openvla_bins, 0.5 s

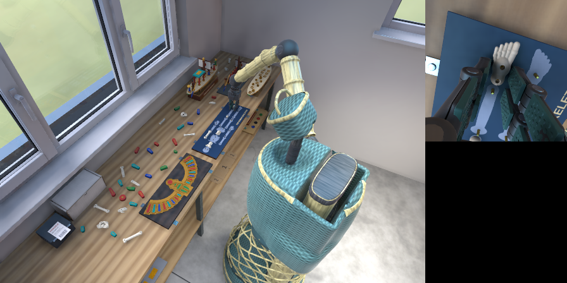R 153 -254 2043, -1 68 73, 89 35 -31, 25. Base. Camera 1348, 1 -68 -73

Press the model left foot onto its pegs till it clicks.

129 115 114 128 128 128 56 128 128 128
